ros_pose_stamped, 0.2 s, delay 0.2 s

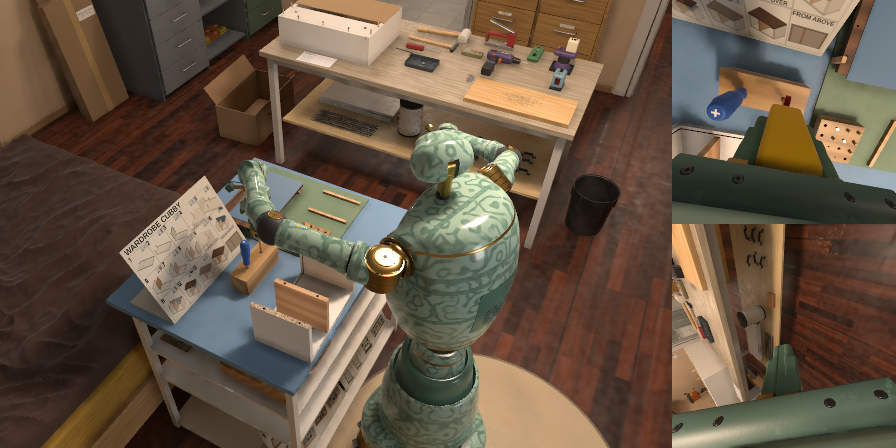R 541 -672 109, 44 -55 -71, -45 55 -71, 0. L 622 233 215, 3 1 -100, 30 -96 0, 42. Base. Camera -575 1053 1562, 51 -51 -69, -70 -71 0
right_pose: {position: {x: 0.5414, y: -0.6716, z: 0.1091}, orientation: {x: -0.311, y: 0.870, z: -0.362, w: 0.123}}
right_gripper: {position: 0.0000}
left_pose: {position: {x: 0.6218, y: 0.2331, z: 0.2147}, orientation: {x: -0.989, y: -0.150, z: -0.015, w: 0.003}}
left_gripper: {position: 0.0418}
base: {forward: 0.0000, left: 0.0000, turn_left: 0.000}

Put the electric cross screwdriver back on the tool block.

right_pose: {position: {x: 0.5413, y: -0.6717, z: 0.1091}, orientation: {x: -0.311, y: 0.870, z: -0.362, w: 0.123}}
left_pose: {position: {x: 0.6211, y: 0.2332, z: 0.1927}, orientation: {x: -0.989, y: -0.150, z: -0.013, w: 0.000}}
left_gripper: {position: 0.0014}
base: {forward: 0.0002, left: -0.0002, turn_left: 0.000}
